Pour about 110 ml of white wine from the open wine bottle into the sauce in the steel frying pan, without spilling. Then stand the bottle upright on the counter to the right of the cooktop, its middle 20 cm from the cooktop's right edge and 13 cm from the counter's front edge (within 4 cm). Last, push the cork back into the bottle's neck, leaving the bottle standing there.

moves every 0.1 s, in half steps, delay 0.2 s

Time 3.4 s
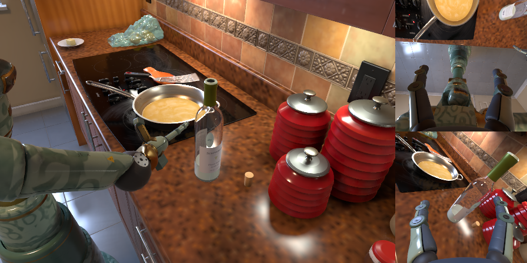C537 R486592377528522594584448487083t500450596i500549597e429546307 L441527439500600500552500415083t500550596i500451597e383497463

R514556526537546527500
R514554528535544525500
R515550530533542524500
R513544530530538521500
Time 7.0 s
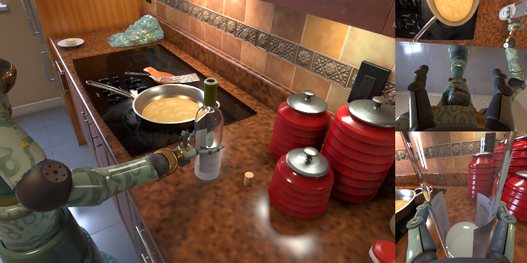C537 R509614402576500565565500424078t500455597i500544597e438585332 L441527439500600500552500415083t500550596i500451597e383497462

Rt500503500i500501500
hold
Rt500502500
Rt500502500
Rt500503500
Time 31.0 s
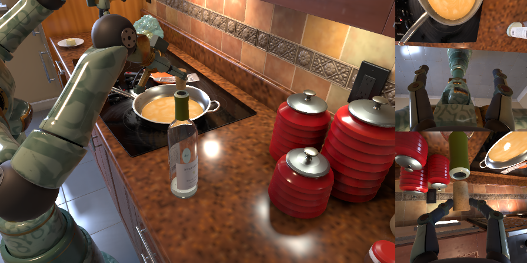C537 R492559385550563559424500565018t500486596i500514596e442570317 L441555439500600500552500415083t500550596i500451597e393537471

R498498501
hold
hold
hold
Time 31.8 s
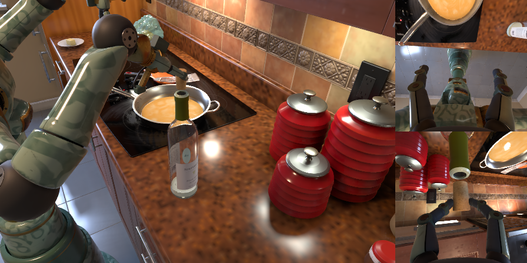C537 R492559385550563559424500565018t500486596i500514596e442570317 L441555439500600500552500415083t500550596i500451597e393537471

R496514501
R496516501
R496514499
R496512499
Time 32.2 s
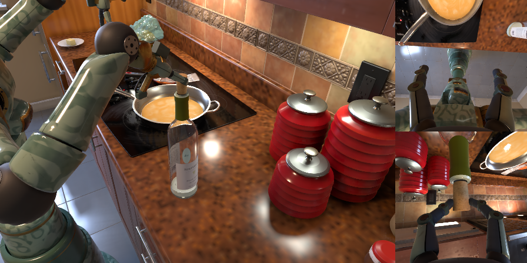C537 R492562385550563559424500565018t500486596i500514596e441571316 L441555439500600500552500415083t500550596i500451597e393537471

R498508501
R498506501
hold
hold
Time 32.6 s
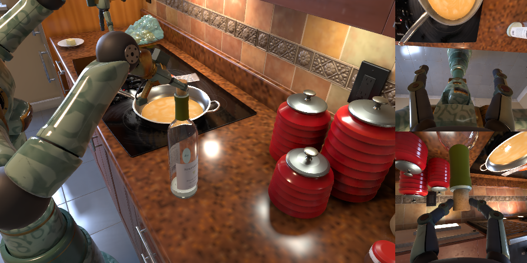C537 R492565385550563559424500565018t500486596i500514596e440571315 L441555439500600500552500415083t500550596i500451597e393537471

hold
Rt500506498i500492498
Rt500501500i500499500
Rt500498500i500502500
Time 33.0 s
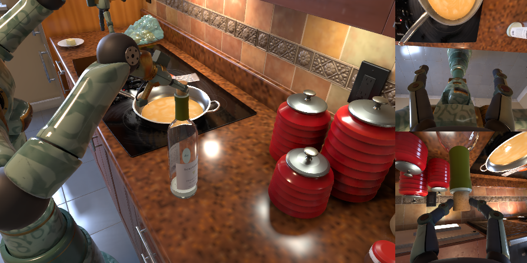C537 R492566385550563559424500565018t500486596i500514596e439571315 L441555439500600500552500415083t500550596i500451597e393537471

Rt500496500i500503500
Rt500493500i500505500
Ri500506500
Ri500504500
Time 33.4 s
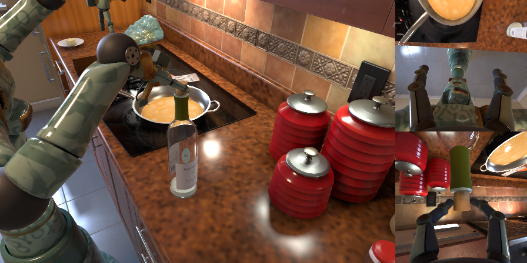C537 R492566385550563559424500565023t500484596i500517597e440571315 L441555439500600500552500415083t500550596i500451597e393537471

Ri500502500
R496494501498500501500
R498488501492500506500
R498482501487500511500
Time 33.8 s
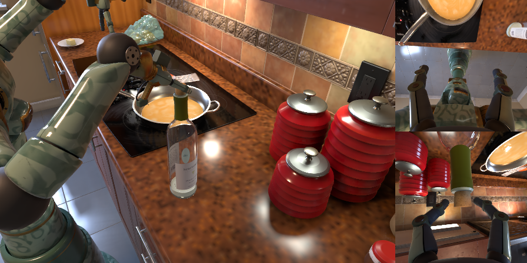C537 R492566385550563559424500565033t500478596i500522597e440571315 L441555439500600500552500415083t500550596i500451597e393537471

R497480503482500514500
R497480503477500517500
R500482502475502521500
R498486501476502521500
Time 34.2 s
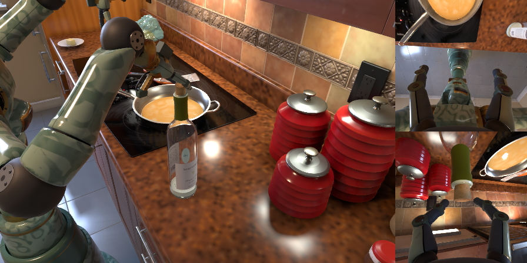C537 R492563385545572553424500565033t500478596i500522597e445570320 L441555440500600500552500415083t500550596i500451597e393537471

R497490503479500518500
R497494503482500514500
R498496501487500511500
R496496501492500506500
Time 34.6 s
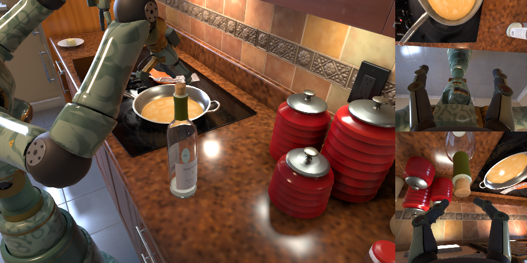C537 R492561385534586539424500565033t500478596i500522597e451566330 L441555440500600500552500415083t500550596i500451597e393537471

Re503492507
hold
R496498499500500500500
R498498501
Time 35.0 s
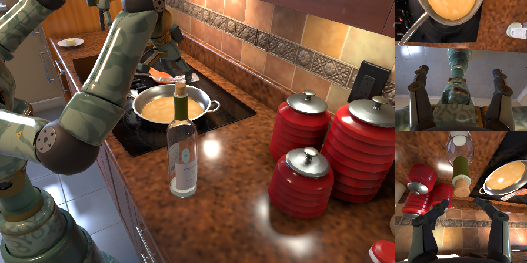C537 R492560385529590533424500565033t500478596i500522597e452564333 L441555440500600500552500415083t500550596i500451597e393537471

hold
hold
Rt500505500i500495500
hold
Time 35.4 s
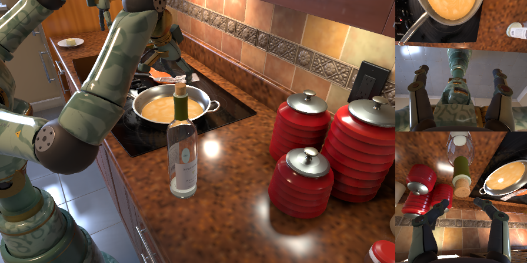C537 R493560385528590533424500565033t500478596i500522597e452564333 L441555439500600500552500415083t500550596i500451597e393537471

Rt500505500i500495500
Rt500505500i500495500
Rt500505500i500495500
Rt500505500i500495500
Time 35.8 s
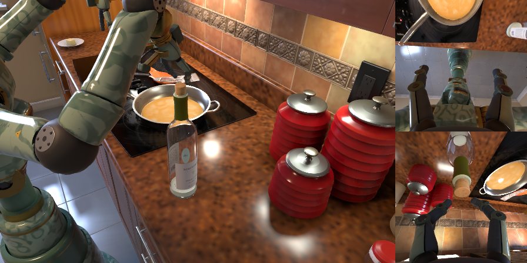C537 R493560385529590533424500565024t500483596i500518597e452564333 L441555439500600500552500415083t500550596i500451597e393537471

Rt500505500i500495500
Rt500505500i500495500
Rt500505500i500495500
Rt500505500i500495500
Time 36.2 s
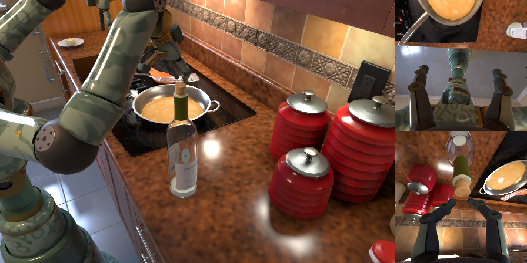C537 R493560385529590533424500565013t500488596i500512597e452564333 L441555439500600500552500415083t500550596i500451597e393537471

Rt500505500i500495500
Rt500505500i500495500
R496502501i500495500
R496508501t500505497i500492496
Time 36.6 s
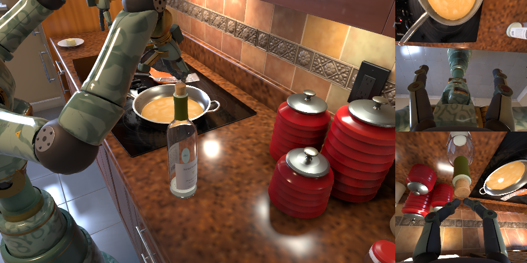C537 R493560385529590533424500565001t500495596i500507597e452564333 L441555439500600500552500415083t500550596i500451597e393537471

R496514501t500517489i500475483
R496516501t500521485i500471476
R496516499t500513493i500481488
R498520500t500522483i500469472
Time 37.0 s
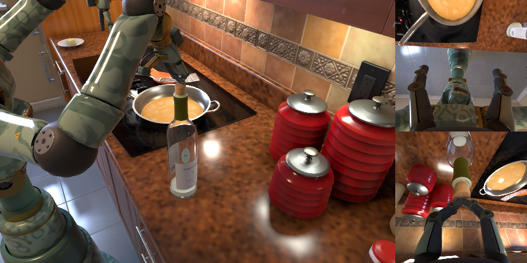C537 R492562385529590533424500565000t500498596i500504597e452565332 L441555439500600500552500415083t500550596i500451597e393537471

R500526500t500530469i500464451
R502532500i500464450
R502532500i500464451
R502532500t500528471i500463453
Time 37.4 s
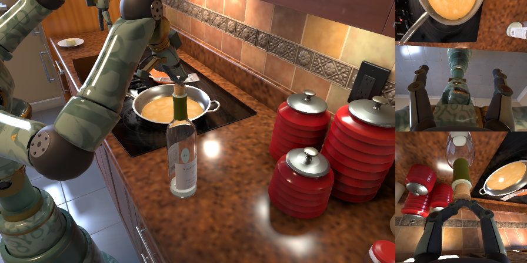C537 R492563385530589534424500565000t500499595i500503595e452565331 L441554440500600500552500415083t500550596i500451597e393537471

R502524500t500527473i500463455
R502514500t500526475i500462457
R502502500t500496505i500500504
R500488500
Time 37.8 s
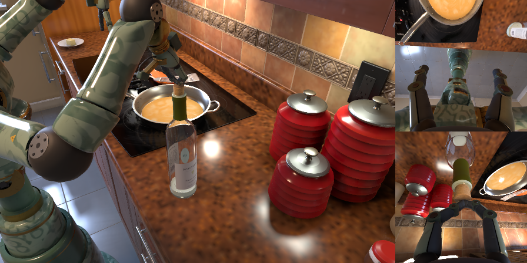C537 R492563385530589534424500565000t500501592i500505593e452566331 L441555440500600500552500415083t500550596i500451597e393537471

R496480499t500498503i500498502
R494476501t500504498i500493497
R493480503t500519486i500472479
Rt500529473i500464458
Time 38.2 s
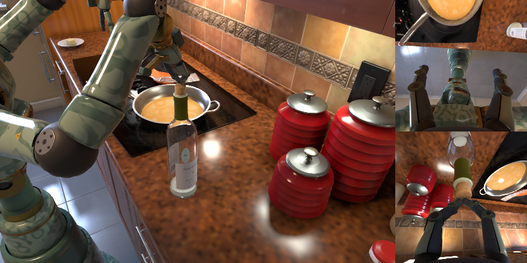C537 R493561385528590533424500565000t500497597i500506597e452565333 L442555439500600500552500415083t500550596i500451597e393537471

Rt500530468i500464449
Rt500528470
Rt500524474
R496492493503500497500t500518484i500465463
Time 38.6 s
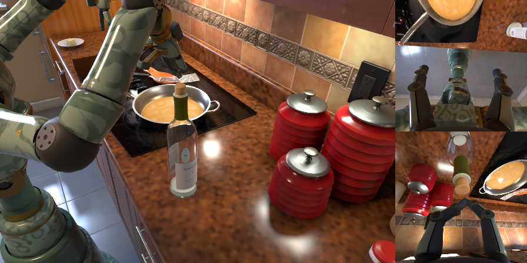C537 R492559385529590533424500565000t500503593i500505597e453563334 L441555440500600500552500415083t500550596i500451597e393537471

R494484482508500494500t500491504i500485493
R495476462513500489500t500455506i500522505
R497474442518500484500t500447502i500546499
R500478424518500484500t500458498i500547500
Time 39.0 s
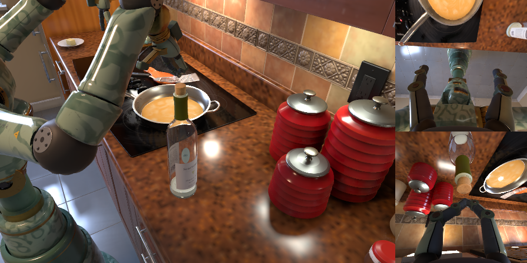C537 R492558383531588535424500565000t500502593i500505597e452564332 L441555440500600500552500415083t500550596i500451597e393537471

R502482412518500484500
R503486417516500485500
R501490426513500487500i500503499
R501494443511500490500
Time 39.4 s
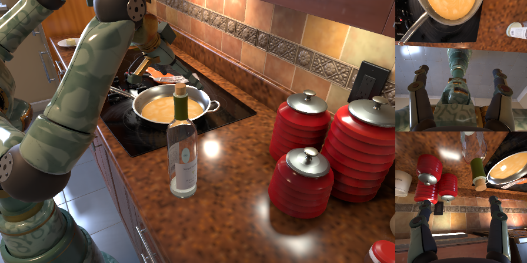C537 R493553368540579547424500565083t500450596i500547598e444566320 L441555439500600500552500415083t500550596i500451597e393537471

R501496459508500494500t500501500
R499498477i500499500
hold
hold
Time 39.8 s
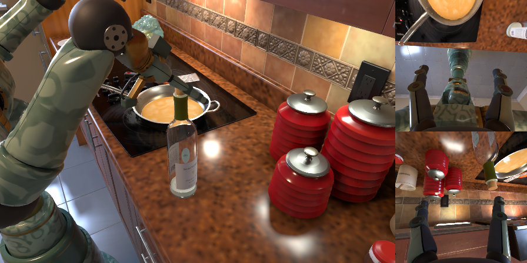C537 R494551355546571553424500565083t500449596i500550597e437568313 L441555439500600500552500415083t500550596i500451597e393537471

Ri500500499
hold
hold
hold
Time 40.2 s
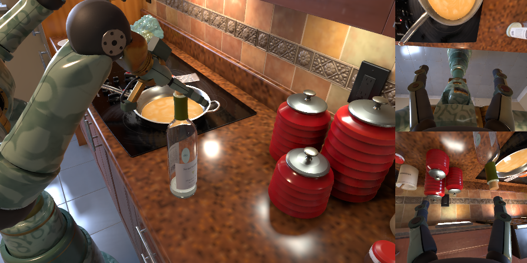C537 R495552353546571554424500565083t500450596i500549597e437568313 L441555440500600500552500415083t500550596i500451597e393537471

hold
hold
hold
hold
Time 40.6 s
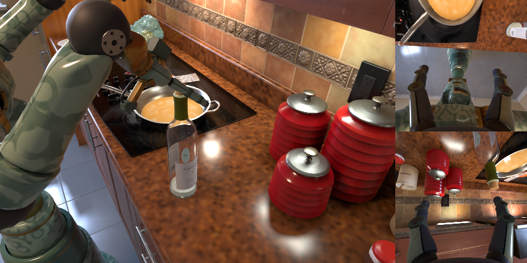C537 R495552353546571554424500565083t500450596i500549597e437568313 L441555439500600500552500415083t500550596i500451597e393537471

hold
hold
hold
hold
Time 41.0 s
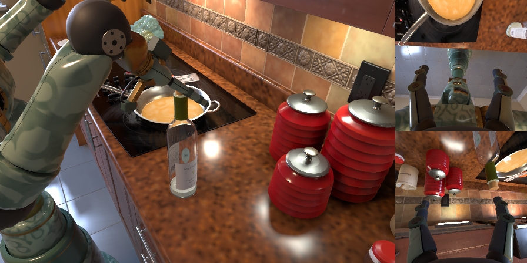C537 R495552353546571554424500565083t500450596i500549597e437568313 L441555439500600500552500415083t500550596i500451597e393537471

hold
hold
hold
hold
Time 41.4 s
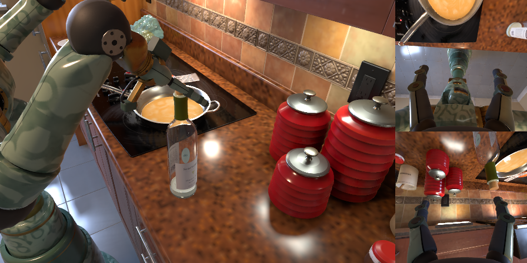C537 R495552353546571554424500565083t500450596i500549597e437568313 L441555439500600500552500415083t500550596i500451597e393537471

done
